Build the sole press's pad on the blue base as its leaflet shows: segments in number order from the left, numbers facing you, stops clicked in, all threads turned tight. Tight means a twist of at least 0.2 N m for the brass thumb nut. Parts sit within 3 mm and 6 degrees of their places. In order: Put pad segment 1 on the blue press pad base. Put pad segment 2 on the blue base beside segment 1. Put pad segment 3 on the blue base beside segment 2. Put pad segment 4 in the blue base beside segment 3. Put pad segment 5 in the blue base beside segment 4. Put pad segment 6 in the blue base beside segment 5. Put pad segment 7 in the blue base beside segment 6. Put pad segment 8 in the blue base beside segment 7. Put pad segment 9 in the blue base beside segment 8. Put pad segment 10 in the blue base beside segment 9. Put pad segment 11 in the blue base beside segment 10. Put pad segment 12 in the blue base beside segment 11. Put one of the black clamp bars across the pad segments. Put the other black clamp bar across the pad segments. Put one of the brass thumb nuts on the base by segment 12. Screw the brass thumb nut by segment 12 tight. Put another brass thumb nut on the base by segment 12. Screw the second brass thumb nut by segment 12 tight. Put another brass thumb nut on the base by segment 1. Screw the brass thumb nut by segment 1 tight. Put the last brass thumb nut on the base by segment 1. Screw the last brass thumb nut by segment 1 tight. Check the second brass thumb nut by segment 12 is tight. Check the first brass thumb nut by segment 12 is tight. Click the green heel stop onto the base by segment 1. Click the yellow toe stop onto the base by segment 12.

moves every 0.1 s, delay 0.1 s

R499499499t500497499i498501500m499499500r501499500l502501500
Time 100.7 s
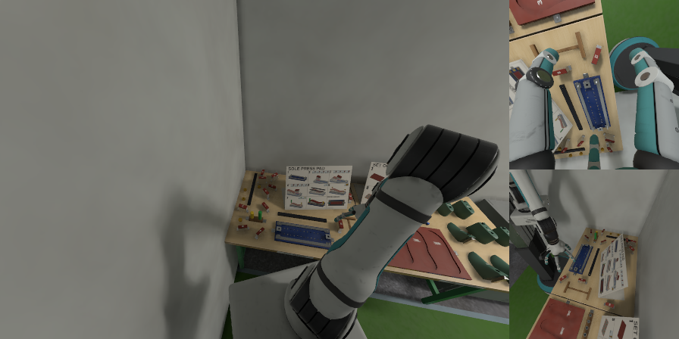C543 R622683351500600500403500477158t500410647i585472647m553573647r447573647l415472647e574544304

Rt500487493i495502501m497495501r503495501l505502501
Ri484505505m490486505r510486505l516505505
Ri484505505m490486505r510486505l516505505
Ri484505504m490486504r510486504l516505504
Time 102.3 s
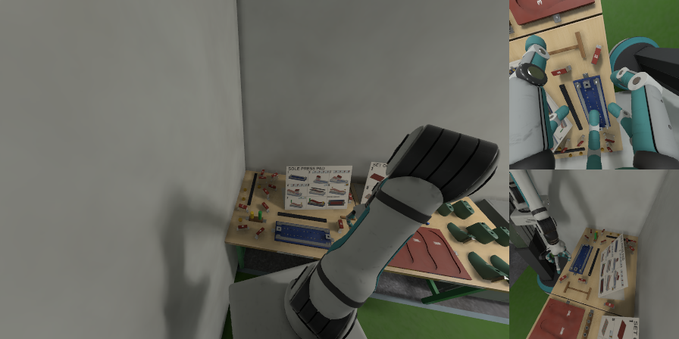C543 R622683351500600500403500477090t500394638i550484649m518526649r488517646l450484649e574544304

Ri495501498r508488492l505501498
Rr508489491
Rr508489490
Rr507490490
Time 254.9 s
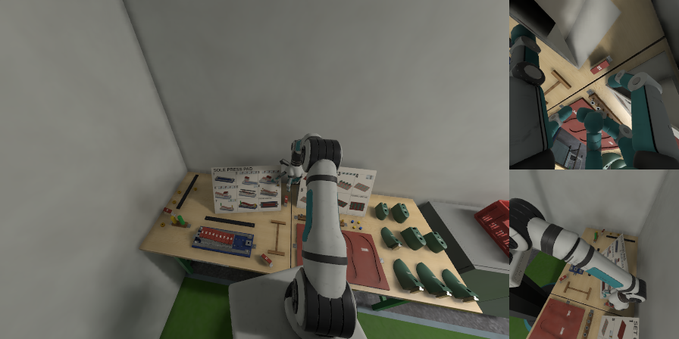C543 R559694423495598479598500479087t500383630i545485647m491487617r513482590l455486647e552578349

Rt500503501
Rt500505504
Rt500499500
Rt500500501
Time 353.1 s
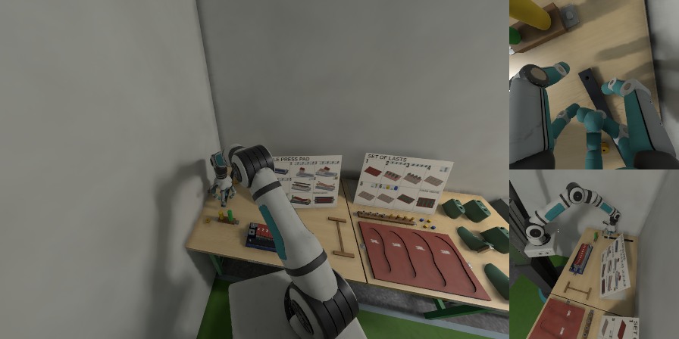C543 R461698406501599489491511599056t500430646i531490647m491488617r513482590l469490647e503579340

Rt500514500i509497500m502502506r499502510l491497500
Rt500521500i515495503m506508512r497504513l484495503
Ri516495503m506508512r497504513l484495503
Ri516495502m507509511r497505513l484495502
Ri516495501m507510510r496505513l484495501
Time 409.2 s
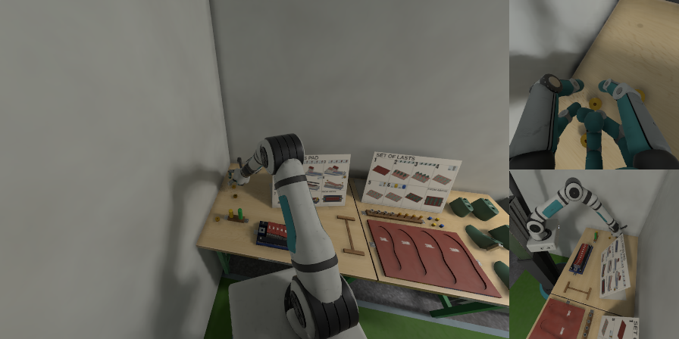C543 R473695431453583531569556454035t500461647i528486652m491488617r513482591l469490649e522571343

R501488499l501500498
R502487503
R503490507
R504495509
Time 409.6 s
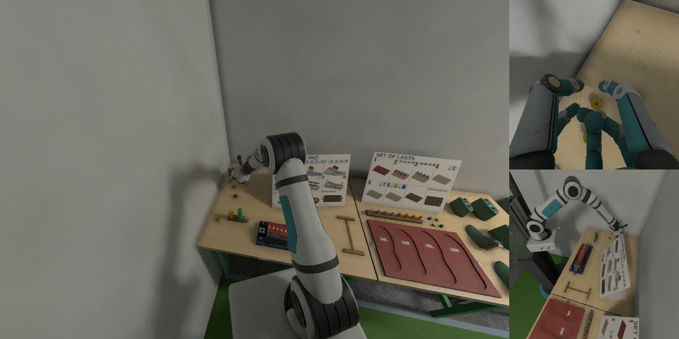C543 R473691432453583531569556454035t500461647i528486652m491488617r513482591l469490647e523569342

R503501509
R502503506
hold
hold
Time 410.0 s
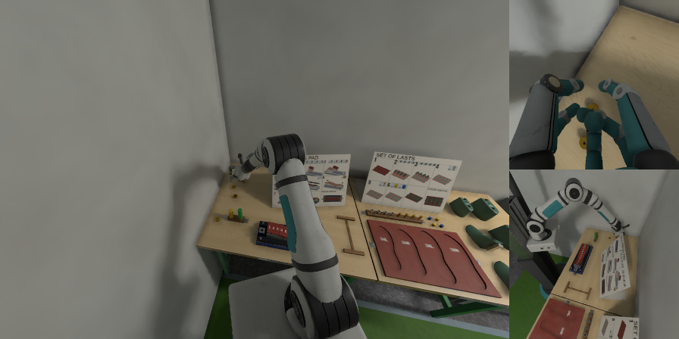C543 R474692436453583531569556454035t500461647i528486652m491488617r513482591l469490647e523571343

hold
Rt500496501i507498502m502502504r498503511l493498502
Rt500482504i524494503m516521524r486520541l474492504
Rt500468504i562483492m541556536r459557561l445482499
Rt500455499i572480480m552571525r444576551l430477484
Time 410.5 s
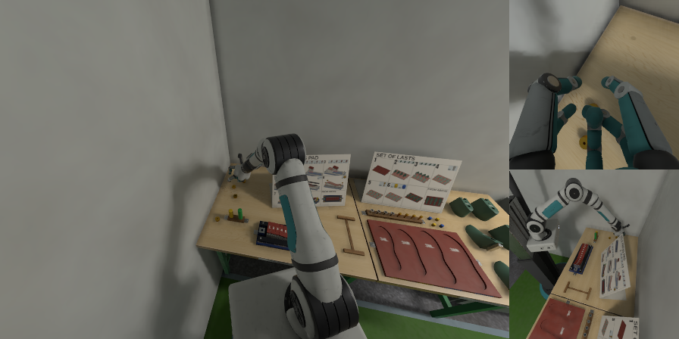C543 R474692436453583531569556454029t500451649i541483655m498498632r509488611l455486651e523571343

Rt500468497i556485479m548566507r450568523l450484485
Rt500481496i528493485l468490482
Rt500492497i512497491m515521493r482525493l485495489
Ri509497492r490514495l491497492
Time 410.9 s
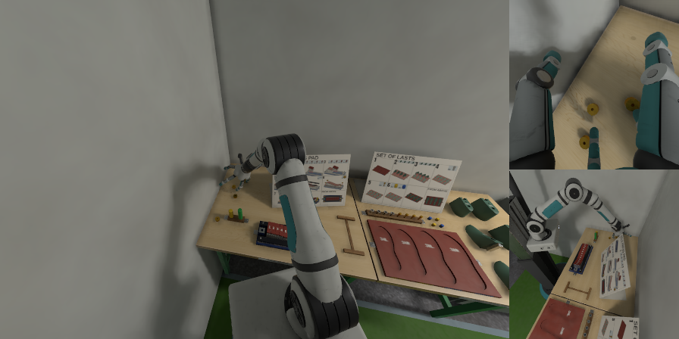C543 R474692436453583531569556454149t500412647i605466636m550568649r456561651l394466635e523571343

Rm502503499
Rt500499500l498499498
Rt500501500l498499498
hold
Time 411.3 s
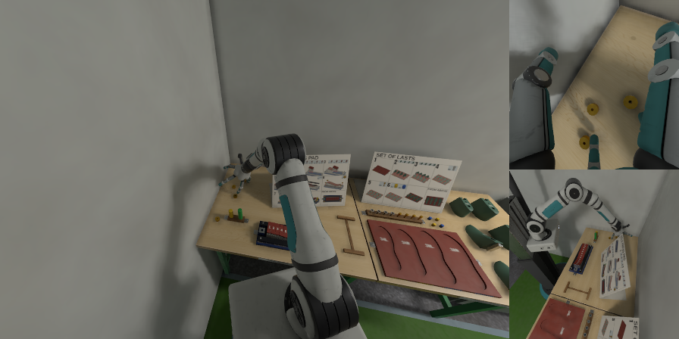C543 R474692436453583531569556454158t500409646i612463630m553574647r448572647l390464632e523571343

R501495499l498499498
R501491499
R502491499l499500499
hold
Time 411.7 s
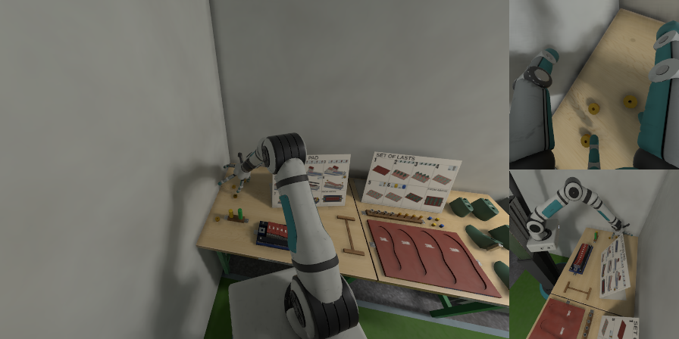C543 R474690436453583531569556454158t500410646i612463629m553573647r448572646l387463629e523570343

hold
hold
Rt500502501m499498500r502497501l499500498
Rt500509502i499500500m498497500r505493502
Rt500527507m490486505r510486505l500500499
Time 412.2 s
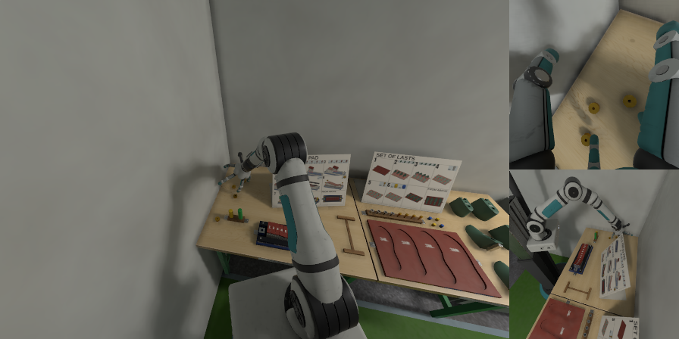C543 R474689436453583531569556454158t500411647i612463629m552572647r448571647l388464629e524570342

Rt500527506m490486504r510486504l501500500
Rt500527504m490486504r510486503
Rt500527501m490486503r510486502
Rt500522499m490486501r510486501
